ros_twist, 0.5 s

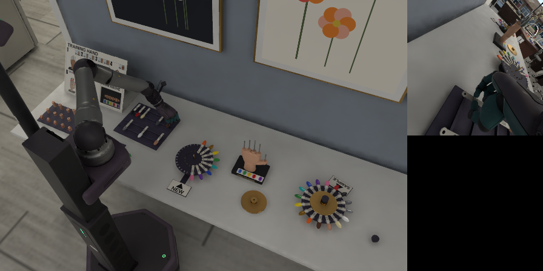R 550 48 32, -1 0 -100, 8 -100 0, 0, tips 18 35 106, 19 57 108, 6 43 65, -10 41 58, -21 40 53. Base. Camera -384 -880 1501, 50 39 -78, 57 -82 -4

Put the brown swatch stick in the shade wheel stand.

twist: {linear: {x: -0.003, y: -0.011, z: 0.024}, angular: {x: 0.00, y: 0.00, z: 0.17}}
gripper: {position: 0.001}
thumb: {thumb_x: 0.000, thumb_y: 0.000, thumb_z: 0.000}
index: {index_x: 0.000, index_y: 0.000, index_z: 0.000}
middle: {middle_x: 0.000, middle_y: 0.004, middle_z: -0.001}
ring: {ring_x: 0.000, ring_y: 0.002, ring_z: -0.003}
little: {little_x: 0.000, little_y: 0.000, little_z: 0.000}
cmd_vel: {linear: {x: 0.000, y: 0.000}, angular: {z: 0.000}}
